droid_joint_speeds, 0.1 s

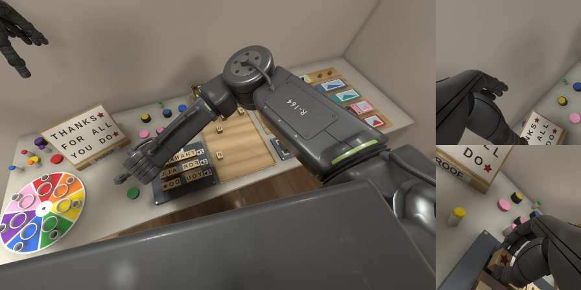R joints 85 -8 -116 102 44 -81 117, 383 141 59, 0 0 -100, 99 12 0, 22, tips 12 22 104, 20 56 105, 5 56 105, -9 36 47, -18 35 43. L joints 148 62 -125 117 92 -72 52, 482 261 393, 0 0 -100, -100 0 0, 81, tips 13 10 103, 18 -89 104, 3 -90 105, -11 -90 102, -24 -88 86. Torso joints 734. Base. Head -13 61. Camera 117 -12 586, 47 -11 -88, -22 -98 0

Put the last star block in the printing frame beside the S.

[-0.04, -0.02, -0.03, -0.06, -0.03, 0.03, -0.01, 0.91, 0.000, 0.000, 0.000, 0.000, 0.000, 0.000, 0.000, 0.000, 0.000, 0.000, 0.000, 0.000, 0.000, 0.000, 0.000, 0.00, 0.00, 0.00, 0.00, 0.00, 0.00, 0.00, 0.00, 0.000, 0.000, 0.000, 0.000, 0.000, 0.000, 0.000, 0.000, 0.000, 0.000, 0.000, 0.000, 0.000, 0.000, 0.000, 0.000, 0.000, 0.000, 0.00, 0.00, 0.00]
